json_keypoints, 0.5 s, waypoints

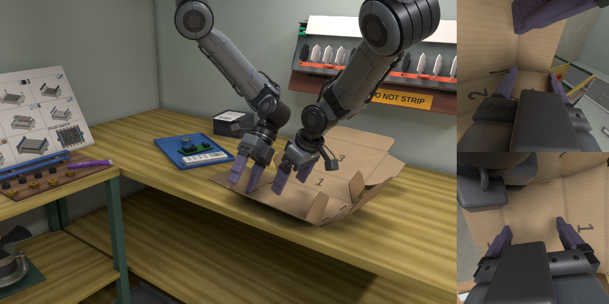R 231 52 45, -9 36 -93, 97 26 0, 94. L 122 116 43, -58 -15 -80, -77 -21 60, 63. Base. Camera -419 -751 512, 47 81 -35, 87 -50 0
{"right": {"points": [242.0, 8.4, 156.5, 175.9, 37.2, 44.9, 285.9, 66.4, 45.4]}, "left": {"points": [192.0, 134.7, 138.8, 90.4, 107.7, 67.6, 154.6, 124.8, 17.9]}, "base": [0.0, 0.0, 0.000]}

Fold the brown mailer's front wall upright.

{"right": {"points": [241.8, 8.4, 156.4, 175.6, 37.1, 44.9, 285.8, 66.4, 45.3]}, "left": {"points": [211.4, 140.9, 128.0, 104.3, 112.3, 69.6, 153.1, 125.2, 18.2]}}
